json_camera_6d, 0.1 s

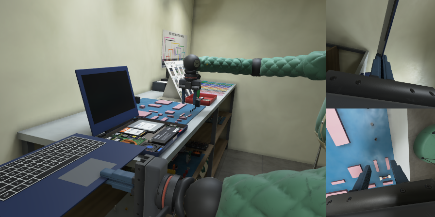R 138 -35 1328, -5 97 23, 93 13 -35, 48. L -113 138 501, -93 -13 35, 5 -97 -23, 3. Base. Camera 343, 6 -97 -23
{"right": {"position": [0.138, -0.035, 1.328], "rotation": [0.370, -0.198, 0.908, 0.928, 0.129, -0.350], "gripper": 0.048}, "left": {"position": [-0.113, 0.138, 0.501], "rotation": [-0.373, 0.197, -0.906, 0.052, -0.971, -0.233], "gripper": 0.003}, "base": [0.000, 0.000, 0.000]}

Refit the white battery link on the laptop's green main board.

{"right": {"position": [0.120, -0.019, 1.284], "rotation": [0.370, -0.195, 0.908, 0.928, 0.129, -0.350], "gripper": 0.048}, "left": {"position": [-0.113, 0.137, 0.501], "rotation": [-0.373, 0.197, -0.906, 0.062, -0.970, -0.237], "gripper": 0.000}, "base": [0.000, 0.000, 0.000]}
